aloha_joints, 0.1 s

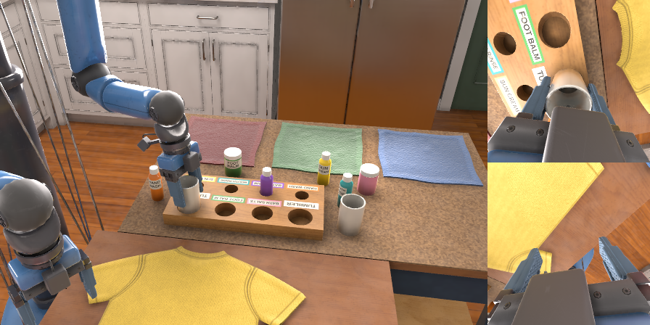R joints -12 18 86 0 -104 12, 533 -123 908, 0 0 -100, 0 -100 0, 94. L joints 4 -12 114 -2 -92 11, 395 244 871, 17 4 -99, 26 -97 0, 57. Torso joints 761. Base. Camera 1111 -221 1541, -61 55 -57, 67 74 -1
[0.070, -0.213, 1.987, -0.029, -1.605, 0.188, 0.61, -0.201, 0.308, 1.504, 0.000, -1.813, 0.201, 1.00, 0.761, 0.000, 0.000, 0.000]

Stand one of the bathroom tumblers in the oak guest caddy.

[0.069, -0.214, 1.974, -0.028, -1.590, 0.188, 0.59, -0.201, 0.308, 1.505, 0.000, -1.813, 0.201, 1.00, 0.761, 0.000, 0.000, -0.001]
